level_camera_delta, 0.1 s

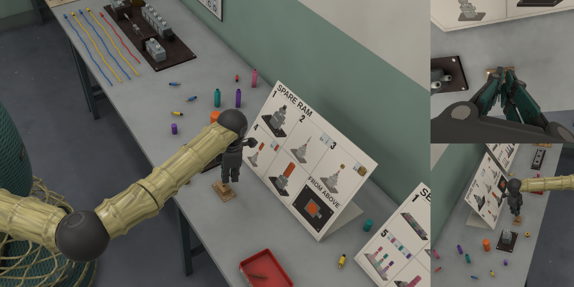R 45 1055 828, 0 100 1, 14 1 -99, 7. Base. Camera 1130, 0 74 68, 100 0 0

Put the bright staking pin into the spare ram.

R497461506500497500493 B500500500
